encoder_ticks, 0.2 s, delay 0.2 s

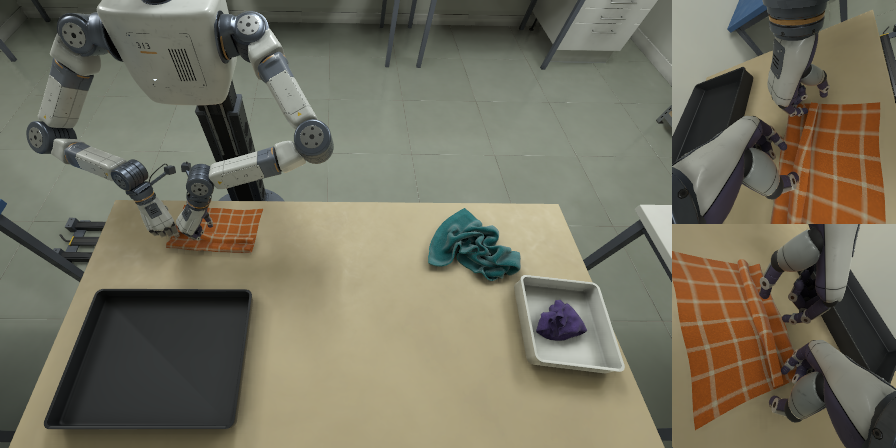R joints 28 38 -64 116 27 -70 32, 405 -81 26, -14 -10 -99, 81 57 -17, 22, tips 15 21 124, 15 73 125, 6 43 74, -10 41 66, -21 39 60. L joints 65 34 -97 109 51 -56 30, 433 36 66, -13 17 -98, -56 80 21, 23, tips 15 -21 124, 16 -73 126, 6 -44 74, -10 -41 66, -21 -39 60. Torso joints 777. Base. Camera 1000 444 992, -54 1 -84, 0 100 2
2369,2476,1318,3365,2357,1255,2416,22,15,21,124,15,73,125,6,43,74,-10,41,66,-21,39,60,2789,2434,949,3292,2630,1411,2385,23,15,-21,124,16,-73,126,6,-44,74,-10,-41,66,-21,-39,60,777,0,0,2048

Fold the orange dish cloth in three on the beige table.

2333,2493,1309,3415,2318,1243,2444,22,15,21,124,14,73,125,6,43,74,-10,41,66,-21,39,59,2787,2434,950,3291,2628,1415,2383,23,15,-20,124,15,-72,126,6,-44,73,-10,-41,66,-21,-40,59,777,0,0,2048
